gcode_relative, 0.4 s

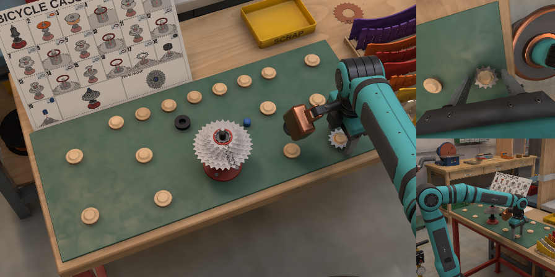R 479 -46 20, 0 0 -100, -99 -13 0, 68. Camera -157 408 1143, 53 -11 -84, -24 -97 -2

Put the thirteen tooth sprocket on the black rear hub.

G91 G1 X-0.3 Y-0.1 Z0.0 A0.3 B0.2 C0.3 S41.3
